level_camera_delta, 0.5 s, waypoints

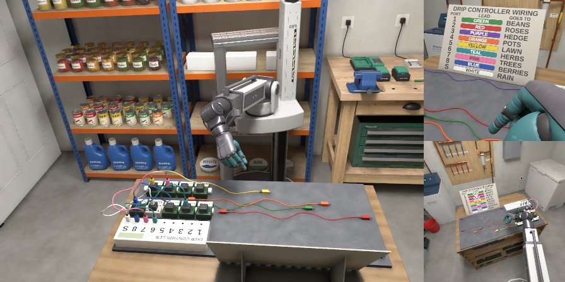R 64 779 1047, 57 81 -10, -16 -1 -99, 6, tips 15 30 122, 15 66 123, 6 36 87, -8 31 78, -18 32 70. Base. Camera 925, -4 54 84, 100 7 0

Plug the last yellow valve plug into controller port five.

R557603492501497501501t500500500i500500500m500500500r500500500l500501499 B500500500
